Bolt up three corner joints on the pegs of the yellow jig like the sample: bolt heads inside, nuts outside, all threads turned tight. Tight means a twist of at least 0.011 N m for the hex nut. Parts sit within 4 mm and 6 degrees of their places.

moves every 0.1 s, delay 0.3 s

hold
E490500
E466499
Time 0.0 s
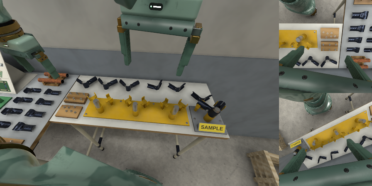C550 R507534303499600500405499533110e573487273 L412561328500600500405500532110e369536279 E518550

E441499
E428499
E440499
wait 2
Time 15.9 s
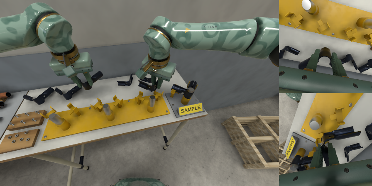C549 R518580333508599511416501554014e583522303 L445575329499600508402501479032e385523286 E500550

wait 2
R500502497
R501506495500499501500
R501510495
R500513497
R500515497
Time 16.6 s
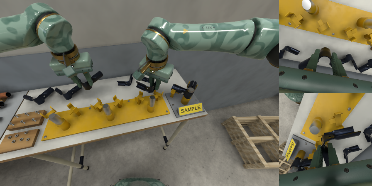C549 R517581331507599511416500554014e582522304 L445575329499600508402501479032e385523286 E500550

R500516497
R501514497500500501500
R501513497
R500509498
R500506499
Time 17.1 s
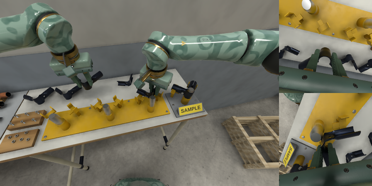C549 R517588330507599511415500553014e583527304 L445575329499600508402501479032e385523286 E500550

hold
hold
hold
R500500500500500500511
hold
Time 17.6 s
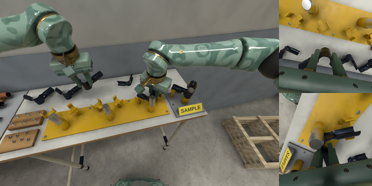C549 R517593329506599511415499553014e583530304 L445575329499600508402501479032e385523286 E500550

hold
hold
R500496499
R500491499
R502483500e502493499 L501499499
R503474501e503488498 L503499499
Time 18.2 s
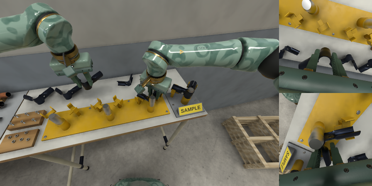C549 R517593330506599511415499553025e583530304 L445575329499600508402501479032e385523286 E500550

R511471503 L510499499
R523474507 L521499498
R536480511 L534499496e522501519
R549486516 L545498496e532501525
R556490518 L551499496500500500500e536502526
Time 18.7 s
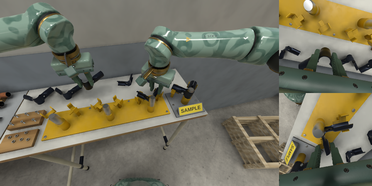C549 R519583330506599511415499553025e585524303 L447575329499600508402501479032e386523287 E500550

R557491519500500499500 L552499495
R555491518 L552498495
R552492516 L552499495
R545493514 L553499495
R532495510 L552499495
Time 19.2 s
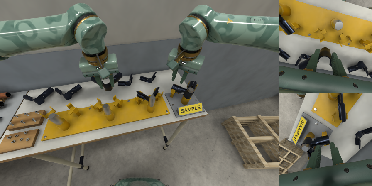C549 R545575339505599511415499553025e603520293 L471575327498600508402500479032e403524299 E500550

R518497506 L550499495500500499500
L547499495e546504507
L540499496
L528499498
L515498499
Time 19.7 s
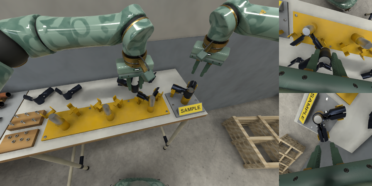C549 R565572345506599511415499553025e612519286 L499575324498600507402500479032e428523307 E500550

L505499499
hold
hold
hold
L501500495
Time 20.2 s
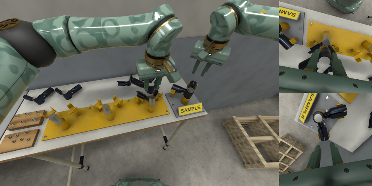C549 R566572345506599511415499553025e612519286 L512575323499600508402500479032e441523308 E500550

L503501490500499501500
L504504486
L505508485
L503512489
L501515495
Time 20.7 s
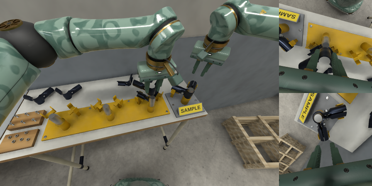C549 R566572345506599511415499553025e612519286 L513576320498600508402500478032e442524308 E500550

L500517498
L500517499
L500516499
L500514500
L500511500
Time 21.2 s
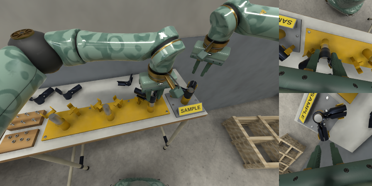C549 R566572345506599511415499553025e612519286 L514584316498600507402500478032e443528308 E500550

L499506499
L499502499
hold
hold
L500500499500500500518
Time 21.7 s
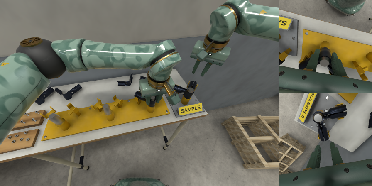C549 R566572345506599511415499553025e612519286 L514590316498600508402500478032e443532309 E500550

hold
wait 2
L500498500
L500493500
L498486500
L492480501e492491500
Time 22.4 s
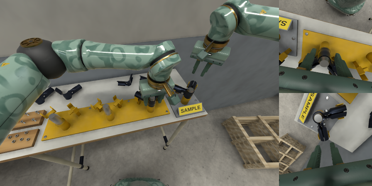C549 R566572345506599511415499553025e612519286 L514590316498600508402500478050e442533309 E500550

L482477504500501500496
R498501502 L466480508499502500500
R496503505500501498500 L451486512498502500500
R491509513501503496500 L442492514498503500500
R486514520503504494509 L438495515498503500500e445498487
